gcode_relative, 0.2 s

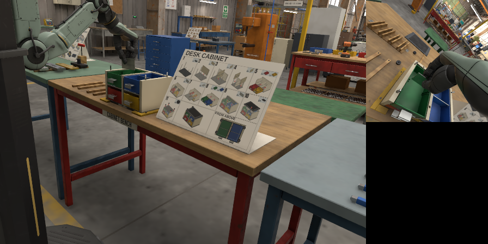R 468 -154 1050, 0 -10 -99, 89 -46 5, 0, tips 19 47 148, 30 64 150, 8 64 150, -14 52 67. Base. Camera -696 -724 1233, 91 23 -34, 26 -96 6

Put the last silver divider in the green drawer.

G91 G1 X0.6 Y0.4 Z-0.6 A-0.5 B0.0 C1.0 S0.0
